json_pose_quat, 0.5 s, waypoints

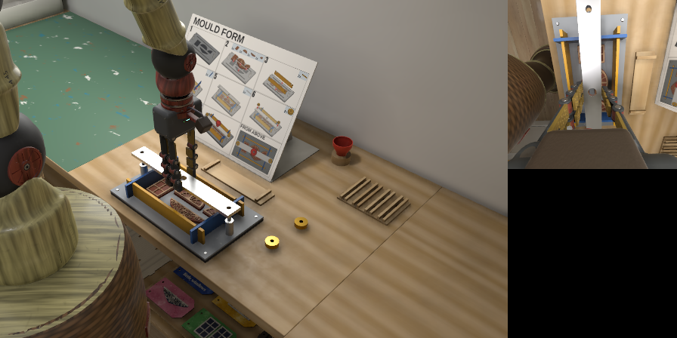R 265 320 93, -1 0 -100, 75 66 -1, 37. Base. Camera 319 -649 834, 8 79 -60, 100 -10 1
{"arm": {"position": [0.265, 0.320, 0.093], "rotation": [0.004, -0.410, -0.912, 0.002], "gripper": 0.037}, "base": [0.000, 0.000, 0.000]}

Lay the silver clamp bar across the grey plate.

{"arm": {"position": [0.266, 0.320, 0.075], "rotation": [0.003, -0.410, -0.912, 0.002], "gripper": 0.028}, "base": [0.001, 0.000, 0.000]}
